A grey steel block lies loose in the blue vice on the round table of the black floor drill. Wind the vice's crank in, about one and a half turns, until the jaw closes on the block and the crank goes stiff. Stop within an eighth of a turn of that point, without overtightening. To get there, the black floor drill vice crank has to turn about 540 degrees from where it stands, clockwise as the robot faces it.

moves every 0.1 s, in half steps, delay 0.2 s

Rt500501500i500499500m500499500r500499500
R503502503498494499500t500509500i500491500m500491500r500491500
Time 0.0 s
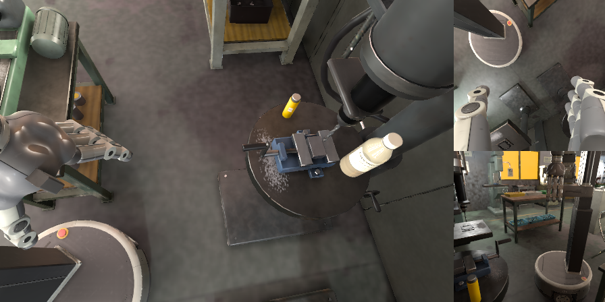C566 R446603277500600500551500586152t500408676i530590678m500590678r470590678e391472224

R507504504494486498500t500512500i500488500m500488500r500488500
R512508509490476497500t500511499i500489499m500489499r500489499
R517512513486468496500t500508499i500490499m500490499r500490499
R525514517483458495500t500507500i500489500m500489500r500489500
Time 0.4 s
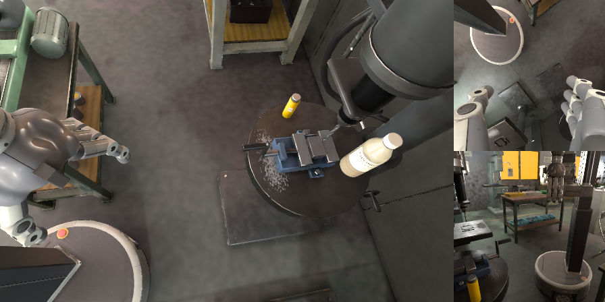C566 R448604279502600495539504592133t500420676i530576678m500576678r470576678e393473226

R528518520479448494500t500506500i500488500m500488500r500488500
R530520520477444494500t500507500i500488500m500488500r500488500
R530520520477442494500t500508499i500488500m500488500r500488500
R530520520475442493500t500508499i500488500m500488500r500488500
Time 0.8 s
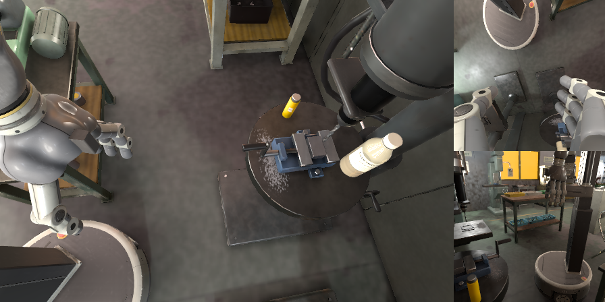C566 R455608283510598481501519598111t500428676i530562678m500562678r470562678e399477235

R530522520475444493500t500509500i500488500m500488500r500488500
R529522522474444495500t500510500i500488500m500488500r500488500
R530520520472446495500t500511500i500488500m500488500r500488500
R530520520472446495500t500511500i500488500m500488500r500488500e503526550
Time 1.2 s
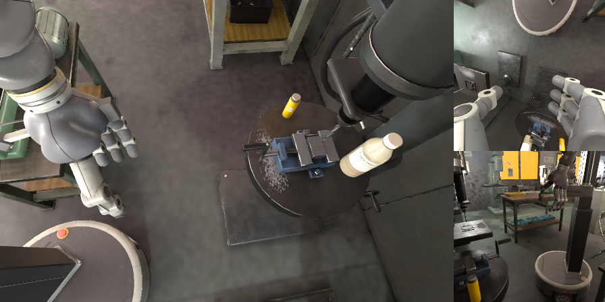C566 R462613287525592470461538584086t500438676i530547678m500547678r470547678e404482245

R530522520472446495500t500511500i500489500m500489500r500489500
R530522520470446494500t500510500i500495500m500495500r500495500
R528520518469448494500t500512500i500496500m500496500r500496500
R528520518469448494500t500512500
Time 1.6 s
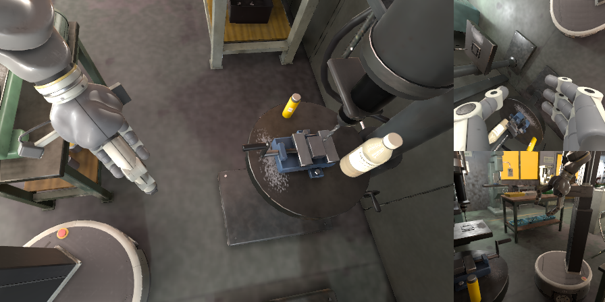C566 R468617291540584464436554555065t500449676i530537678m500537678r470537678e405489256

R528522518469450494500t500511500
R530522518467452493500t500506499i500496499m500496499r500496499
R530522518467452493500t500503500i500499500m500499500r500499500
R528522518467452493500t500506499i500497500m500497500r500497500
